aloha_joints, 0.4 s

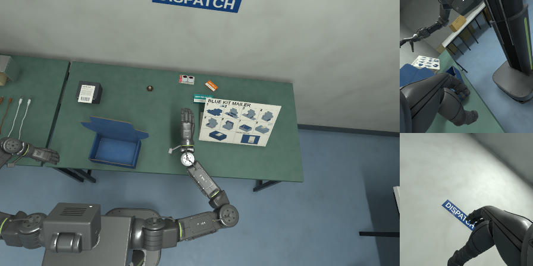R joints 30 73 -34 124 -25 -37 96, 575 -299 1170, 90 8 -42, 42 4 91, 79, tips 13 -6 105, 18 85 105, 3 85 105, -11 85 102, -23 84 88. L joints 53 84 -63 107 121 -73 -81, 376 330 964, -1 -1 -100, 10 100 -1, 34, tips 12 -16 104, 18 -63 106, 4 -63 105, -10 -62 102, -23 -65 92. Torso joints 749. Base. Camera 87 -262 2227, 36 -10 -93, 3 -99 12
[0.919, 1.462, -1.095, 1.865, 2.116, -1.280, -1.416, 0.42, 0.012, -0.016, 0.104, 0.018, -0.063, 0.106, 0.004, -0.063, 0.105, -0.010, -0.062, 0.102, -0.023, -0.065, 0.092, 0.529, 1.282, -0.585, 2.157, -0.435, -0.639, 1.675, 0.98, 0.013, -0.006, 0.105, 0.018, 0.085, 0.105, 0.003, 0.085, 0.105, -0.011, 0.085, 0.102, -0.023, 0.084, 0.088, 0.749, 0.000, 0.000, 0.000]

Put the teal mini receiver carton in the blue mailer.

[0.919, 1.461, -1.095, 1.863, 2.116, -1.281, -1.418, 0.43, 0.012, -0.016, 0.104, 0.018, -0.063, 0.106, 0.004, -0.063, 0.105, -0.010, -0.062, 0.102, -0.023, -0.065, 0.091, 0.532, 1.279, -0.587, 2.156, -0.432, -0.640, 1.671, 0.98, 0.013, -0.007, 0.104, 0.018, 0.084, 0.106, 0.003, 0.086, 0.105, -0.011, 0.085, 0.102, -0.023, 0.085, 0.088, 0.749, 0.068, 0.014, 0.056]
